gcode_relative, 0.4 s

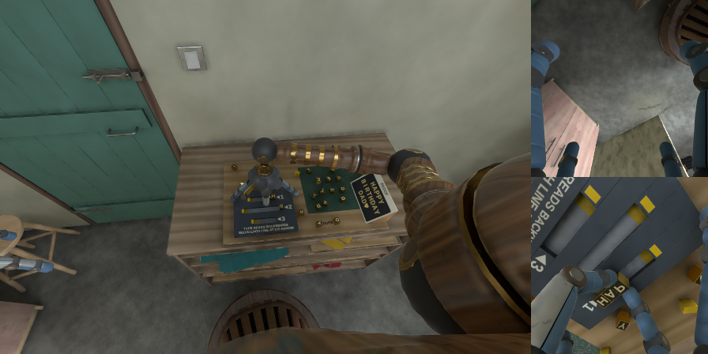R 545 -144 50, 0 0 -100, 98 -18 0, 18, tips 0 -18 179, 130 0 170, 1 19 179, -131 0 170. L 365 555 300, 0 0 -100, 0 -100 0, 195, tips 0 110 179, 110 0 179, 0 -110 179, -110 0 179. Base. Head -16 55. Camera 104 -18 847, 55 -16 -82, -28 -96 0

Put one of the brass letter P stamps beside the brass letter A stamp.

T1 G91 G1 X0.7 Y-0.1 Z7.1 A0.0 B0.0 C0.0 S22.3
T1 M100 (thumb) 0.0 -6.6 1.9
T1 M100 (middle) 0.0 6.7 2.2
T1 M100 (ring) 4.6 0.0 2.4
